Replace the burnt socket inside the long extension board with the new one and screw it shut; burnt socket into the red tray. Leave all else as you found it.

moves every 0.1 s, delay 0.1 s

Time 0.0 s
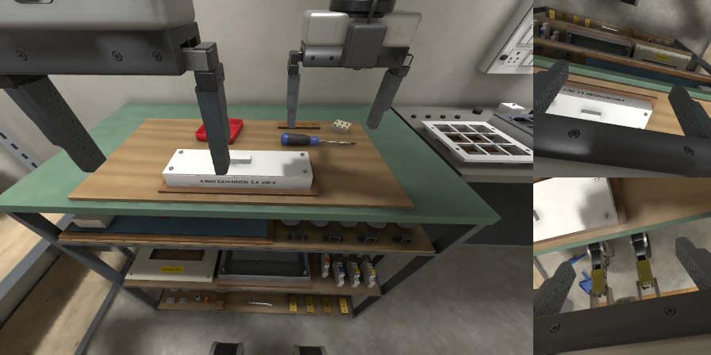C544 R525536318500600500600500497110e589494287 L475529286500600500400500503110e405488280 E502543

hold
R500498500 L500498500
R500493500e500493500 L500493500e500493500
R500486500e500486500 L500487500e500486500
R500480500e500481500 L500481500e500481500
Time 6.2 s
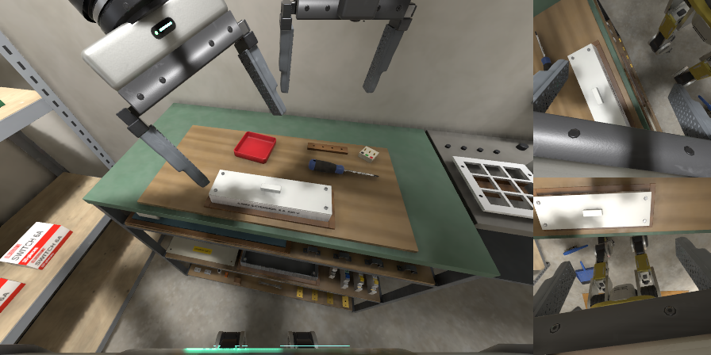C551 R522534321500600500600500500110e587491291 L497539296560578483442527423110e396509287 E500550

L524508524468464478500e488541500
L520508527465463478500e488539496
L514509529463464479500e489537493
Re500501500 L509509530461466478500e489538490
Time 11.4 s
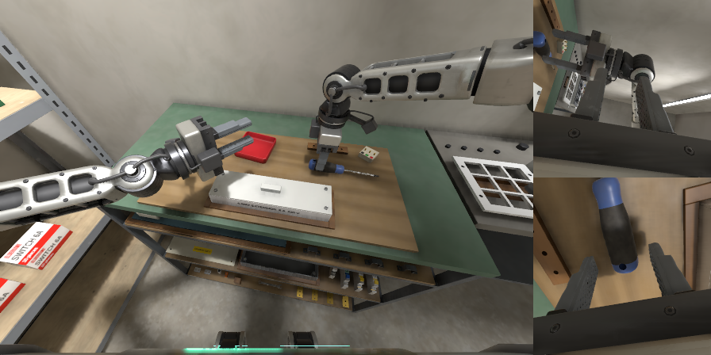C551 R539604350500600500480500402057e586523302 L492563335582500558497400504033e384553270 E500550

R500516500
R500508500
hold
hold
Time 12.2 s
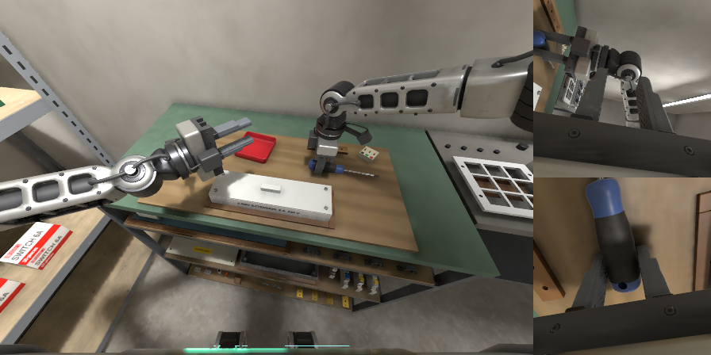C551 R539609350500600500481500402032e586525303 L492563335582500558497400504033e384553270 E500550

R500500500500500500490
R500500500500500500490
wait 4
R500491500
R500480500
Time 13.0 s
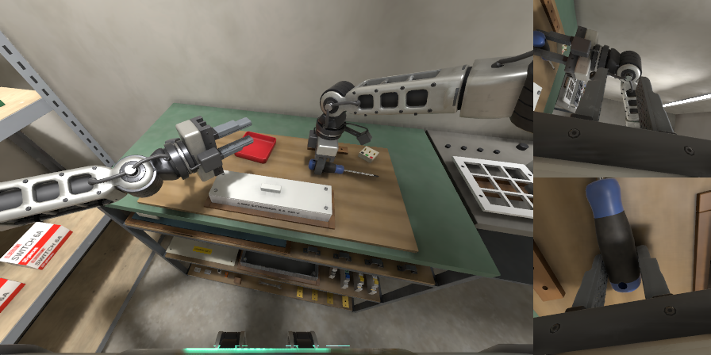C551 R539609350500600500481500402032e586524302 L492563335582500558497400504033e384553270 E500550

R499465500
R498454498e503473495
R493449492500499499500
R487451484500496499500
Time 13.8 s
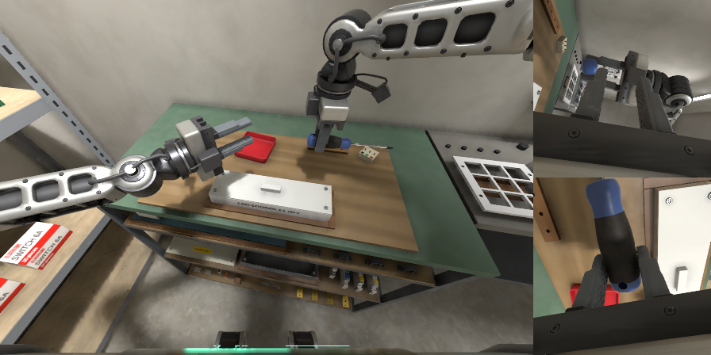C551 R529576338500600501498501400032e587506298 L492562335582500558497400504033e384553271 E500550

R467481461500482500500
R469482463500483500500
R476486472499487500500e487487500
R485492482499488500500
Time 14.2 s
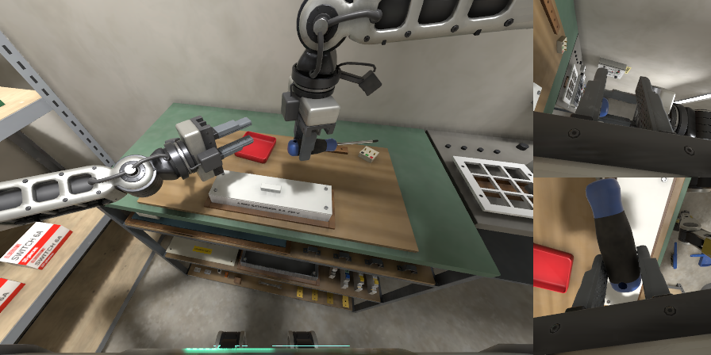C551 R516568322500600501525501403032e582500298 L492562335582500558497400504033e384553271 E500550

R493496492500475500500
R498499497500459500500
R500500500500452500500
R500500501500450500500
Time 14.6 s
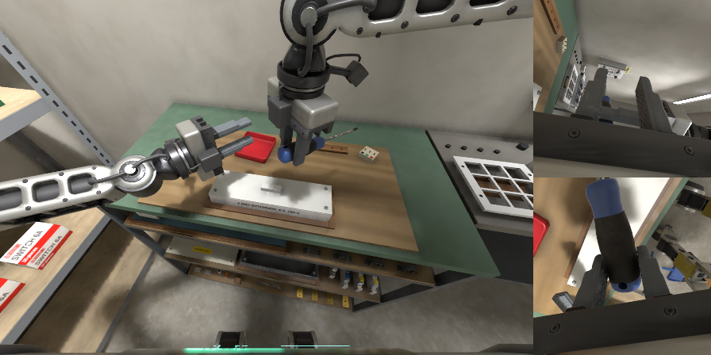C551 R513566319500600500564500423032e582503299 L492562335582500558497400504033e384553271 E500550

R500500500500450499500e500507503
R500500500500450499500
R500500500500450500500
R500500501500450500500e501507502
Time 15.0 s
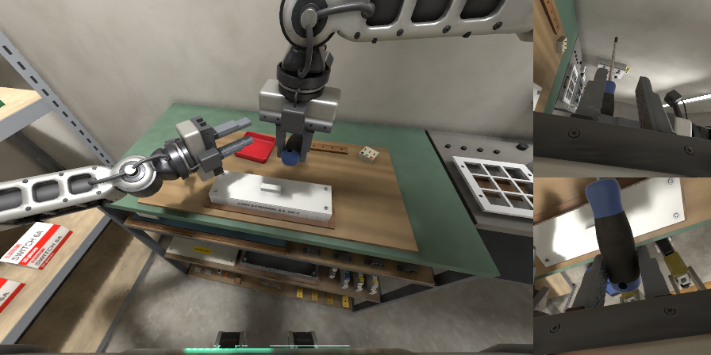C551 R513566319500600500599500488032e582507300 L492563335582500558497400504033e384553270 E500550

R500500501500449500500
R500499500500452500500
R501500500500470500500
R500500500
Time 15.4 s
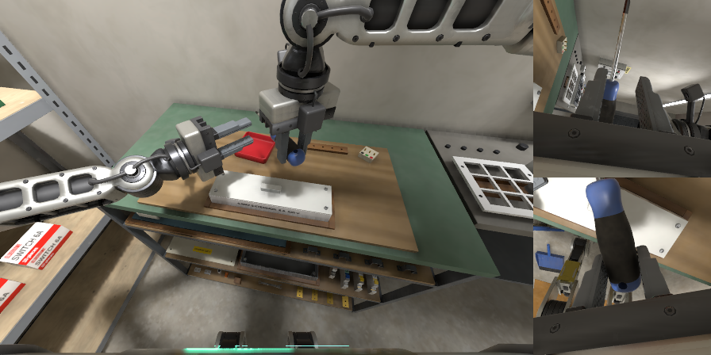C551 R513566319500600500584500555032e583510301 L492563335582500558497400504033e384553270 E500550

hold
hold
L505501504
L512502508
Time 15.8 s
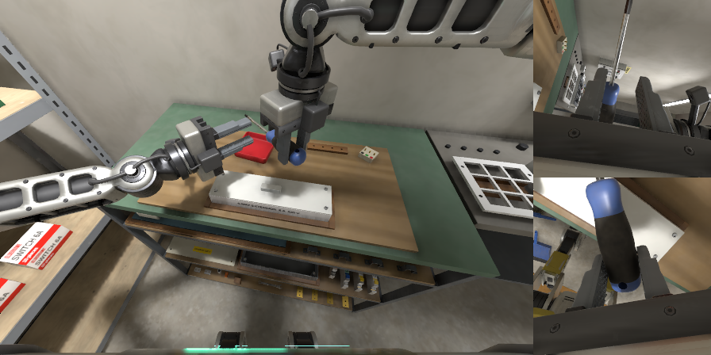C551 R513566319500600500582500558032e583510301 L492563335582500558497400504033e385553271 E500550

L521504515
L526504520
L523504517
L516503511
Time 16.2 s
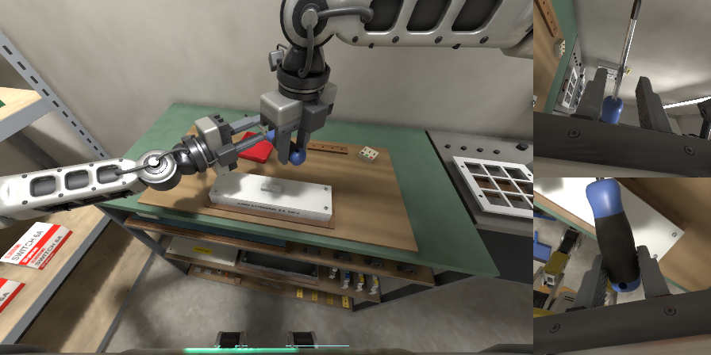C551 R513567319500600500582500557032e583510301 L502564342582500558497400504033e393555281 E500550

L507501505
hold
hold
L500500500500500500467
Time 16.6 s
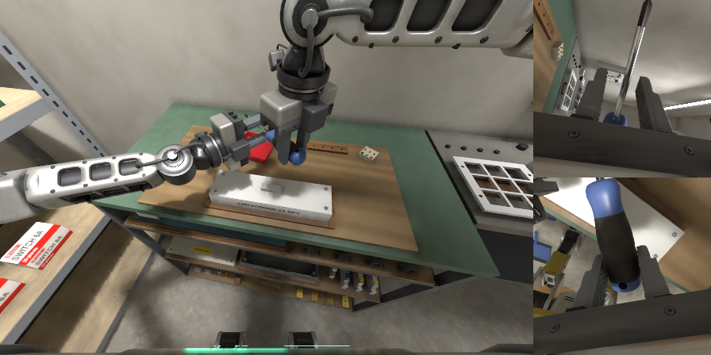C551 R513566319500600500582500557032e583510301 L505565344582500558497400504033e394555283 E500550

hold
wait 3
R500499500500499500500
hold
hold
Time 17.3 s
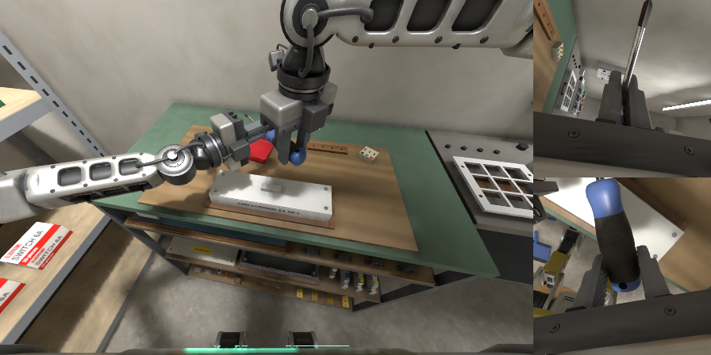C551 R513566319500600500582500558032e583510301 L505565344581500558497400505005e395555283 E500550

R500500500500500500528
hold
R500500500 L500500500500500500500
hold
R500499500 L500499500499500499500
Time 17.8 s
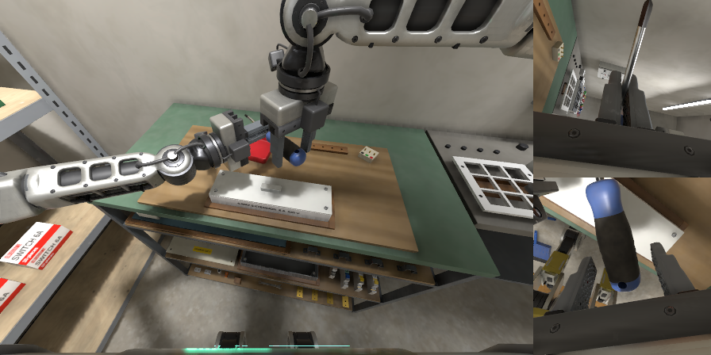C551 R513566319500600500582500558060e583510301 L505565344582500558497400505005e395555283 E500550

R499494500 L500500499494500496500
R498487502 L500500499488500492500
R496478505 L500500500481500486500
R494472508e491485498 L500500500473500481500
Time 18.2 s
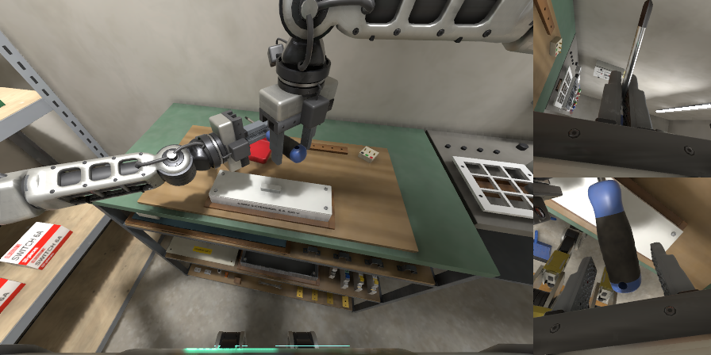C551 R512563320500600500582500558060e581507301 L505565344582500558488402517005e395557282 E500550

R490470513 L500500500467500476500
R486470519 L500499500463500473500
R483476524 L499500500461500472500
R481484526 L500500500462500472500
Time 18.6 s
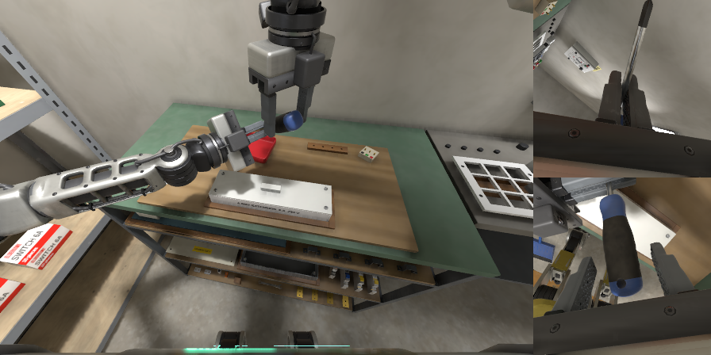C551 R507549327500600500582500558060e573502302 L505565344582500558457433561005e395563279 E500550

R481493525 L500500500465500475500
R483499523 L500500500470500479500
R488502519 L500499500478500484500
R492503513501503500500 L500500500485500489500
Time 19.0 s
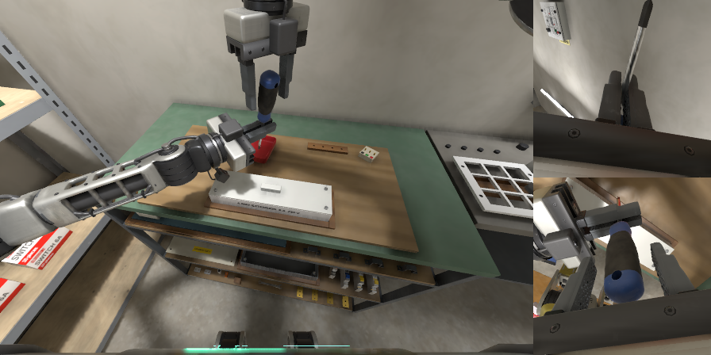C551 R500547337500600499582500558060e562502304 L505565344581500558442487581005e397567277 E500550

R495503506501522500500 L500499500492500494500
R498502502501542500500
R500501500500551500500e500492497
R500501500500552500500
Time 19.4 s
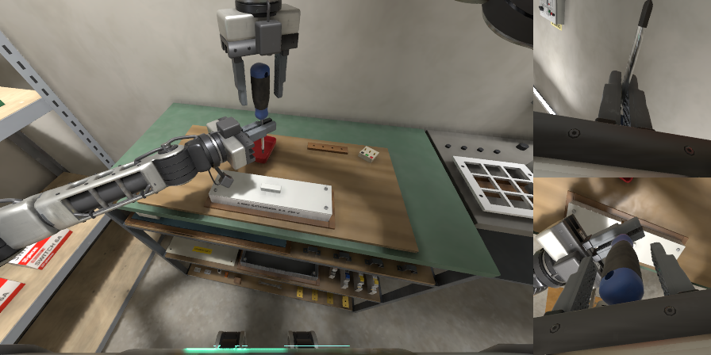C551 R498548339500600500598500520060e560501303 L505565344581500558442501581005e397567277 E500550

R500502500501552500500
R500502500501553500483
R500501500500553501500
R500501500500549501500e499492496
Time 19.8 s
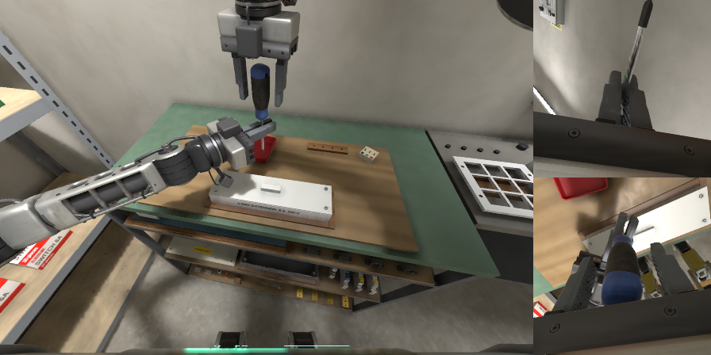C551 R498549339500600500584500445043e560499303 L505565344581500558442500581005e397567277 E500550

R500501500500531500500
hold
R500500500 L500500500
R501500500500500500460
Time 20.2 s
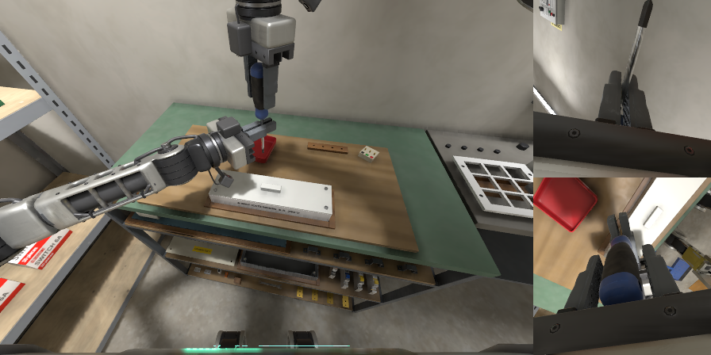C551 R498549339500600500558500419043e559497302 L505564344581500558442500581005e397567277 E500550

R500500500500500500460
R500500500500500500471
hold
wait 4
L500500500500500500528
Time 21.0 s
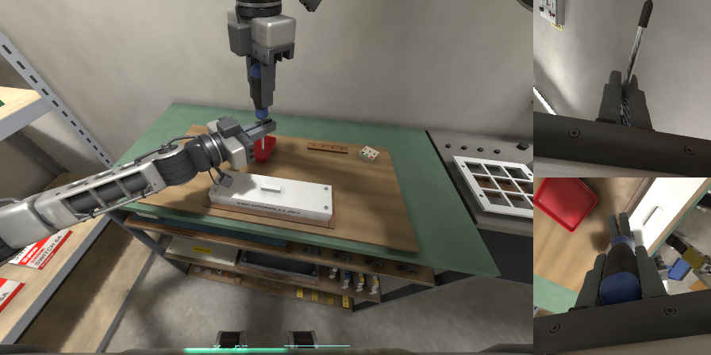C551 R498549340500600500558500419029e559497302 L505565344581500558442500581005e397567277 E500550

hold
hold
hold
L497500497
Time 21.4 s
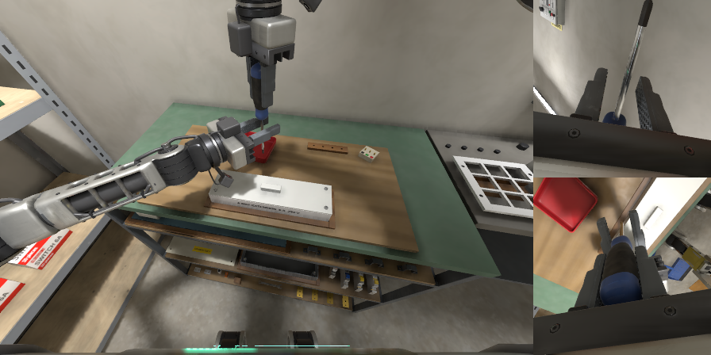C551 R498549339500600500558500418029e560497302 L505564344581500558442500581033e397567277 E500550

L491500493
L480499487
L469497482500500501500
R504500498500501500500 L470501482499502505500
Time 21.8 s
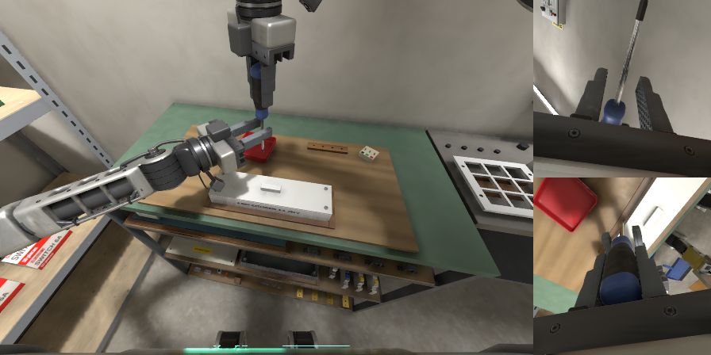C551 R498549340500600500558500418029e560497302 L496564339581501558442500581033e390565270 E500550

R511501495500504500500 L482510487498505511500
R522503492500508500500 L491515493497507515500
R532505488500512500500 L492514497497506515500
R538505485500514500500 L490511499497505514500
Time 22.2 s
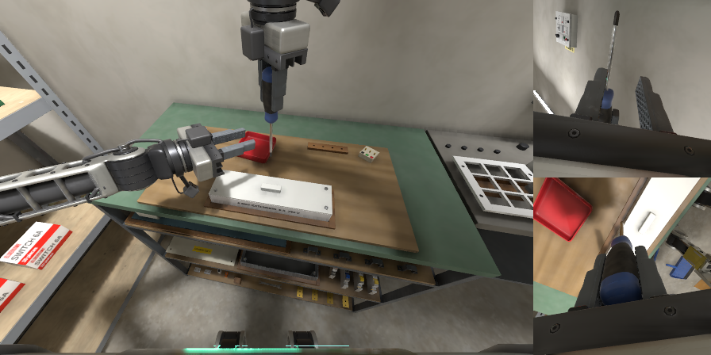C551 R507550336500600500548500413029e569496300 L490569335584518551449493586033e382547271 E500550

R539505483500515500500 L489511498497506513500
R540506483500515500500e540496484 L488511499497506514500
R542506483499516500500e539497481 L486511498496506515500
R544506483499516500500 L483511498496506516500
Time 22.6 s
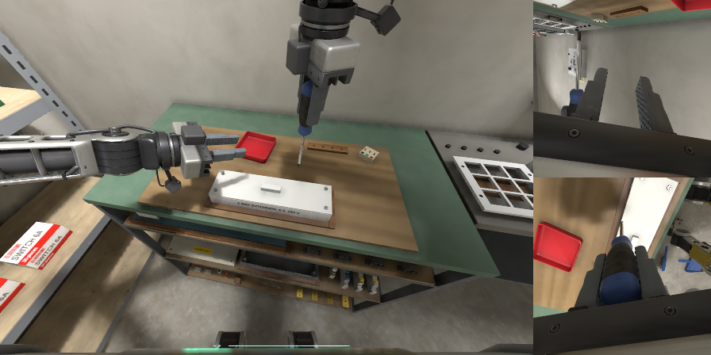C551 R524553329500600501527501404029e587495293 L485574334583537542459487590033e383526276 E500550

R539506485500514500500 L482510499497505515500
R525504490500509500500 L483508499497505513500
R513502494499505499500 L485506498498504510500e509472501
R509501496499505499500 L485505499498504509500e504484498
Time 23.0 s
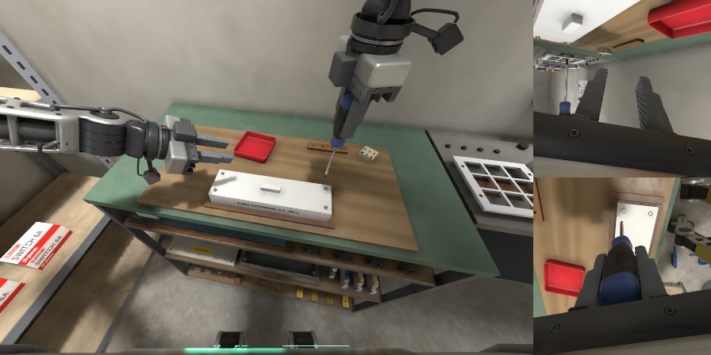C551 R536555324500600500512500401029e598496287 L478577334577554535469484594033e387508278 E500550

R506500498500516500500 L483506498497505511500e500491496
R503500499500530500500 L480506498497505513500e499493495
R500500500500540500500 L476507498497505515500e499493494
R499500500500545500500 L471507498497505516500e499492493
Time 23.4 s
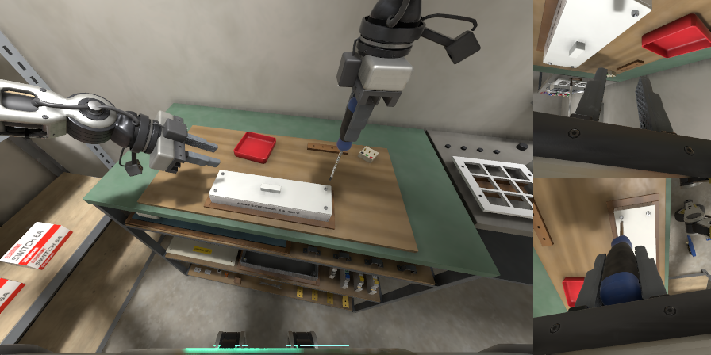C551 R538555323500600500473500404029e599495285 L469580333568568527479483596033e387505275 E500550

R500499500500549500500 L468505498496506517500e498493493
R500499500500550500500 L466503498496507517500e498494494
R500500500500550499500 L465501498496507517500e497497494
R499500500500551500500 L464500498496507517500e496501494
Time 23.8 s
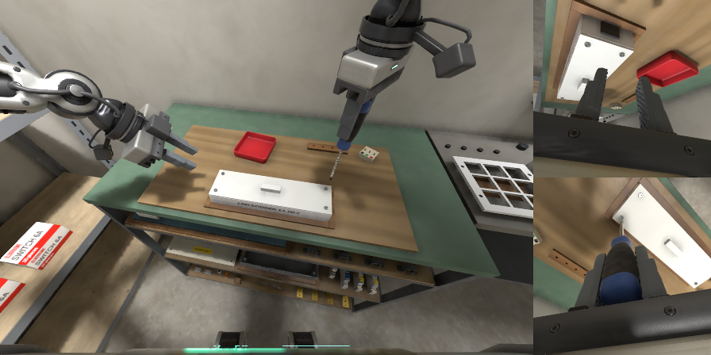C551 R538555323500600500416500446029e597491283 L455581332551585517493485599033e386503272 E500550

R500499500501551500500 L462498499496507517500e495504494
R500499500500550500500 L461496499496507517500e495505495
R500500500500550500500 L460494499496507517500e495506496
R500500500500551500500 L459493500496507517500e496506498
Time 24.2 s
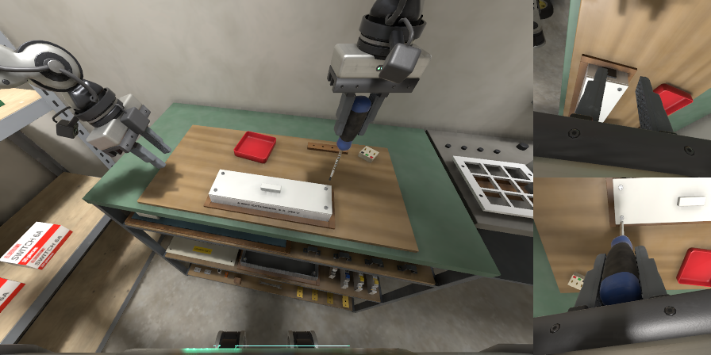C551 R538555323500600500402500519029e595486281 L438579331529595508506490599033e383505270 E500550

R500500500500550500500e497495498 L458491501496506517500e497506499
R500499500500550500500 L459489502497506517500e498506500
R500500500500551500500e500502501 L464489502497506515500e498506500
R500499500500551500500 L473491501497505511500e498506500
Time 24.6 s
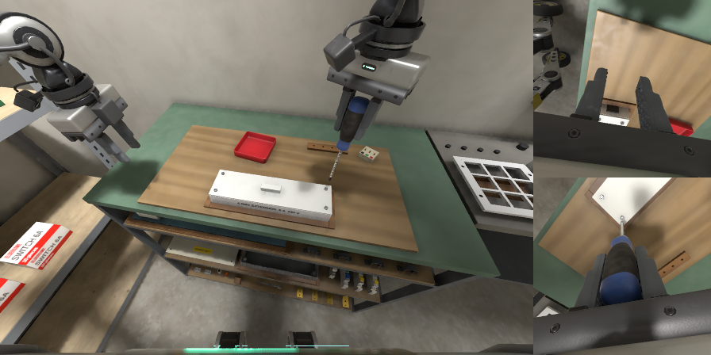C551 R538555323500600500441500581029e594484280 L420575332506600502517497599033e382508269 E500550

R500500500500542500500e502504502 L484495501498503506500e499505501
R500499500500523500500 L493498501500501503500e500502501
L499500500500500501500e500500500
R500500500500501500500
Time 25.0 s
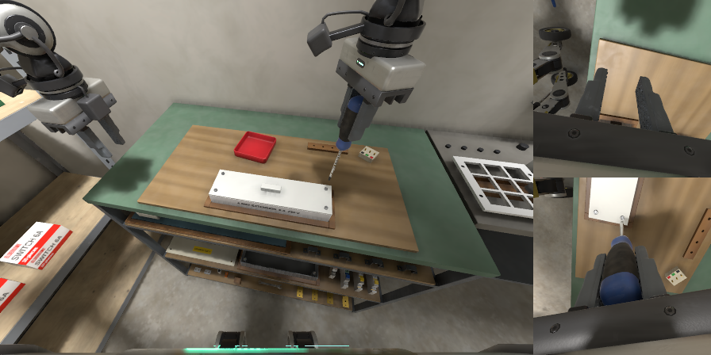C551 R538555323500600500477500597029e594485281 L416573333500600500519500598033e382509270 E500550

hold
L500500500
R501503500
R502512501
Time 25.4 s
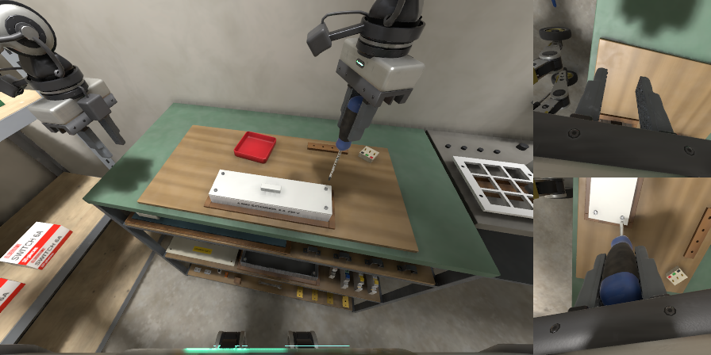C551 R538556323500600500477500597029e594485281 L416573332500600500519500598033e382509270 E500550

R502519501
R501518501
R500513500500497500500
R499510500500489500500
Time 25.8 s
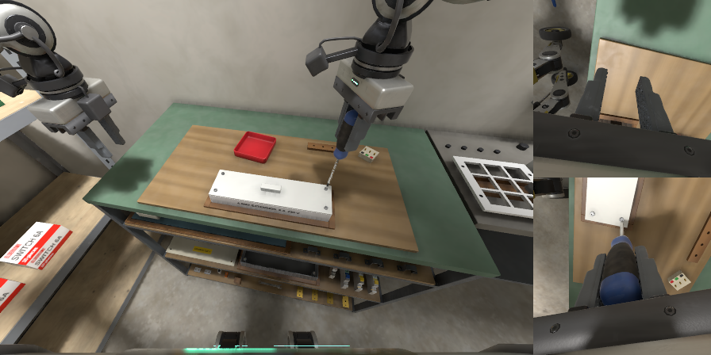C551 R538563324500600500475500597029e595488283 L416573332500600500519500598033e382509270 E500550

R500507500500478500500
R500504501500462500500
R500504501500449500500
R500504501500444500500
